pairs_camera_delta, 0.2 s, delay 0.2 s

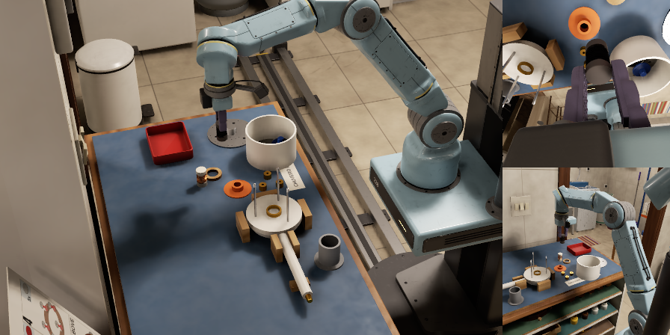R -65 -97 1872, 3 79 62, -24 -59 77, 23. Camera 2172, -3 -78 -62

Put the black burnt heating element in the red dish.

position x=-65 y=-11 z=+100 rotation rx=+0.1 ry=+0.0 rz=+0.2 grip=-23
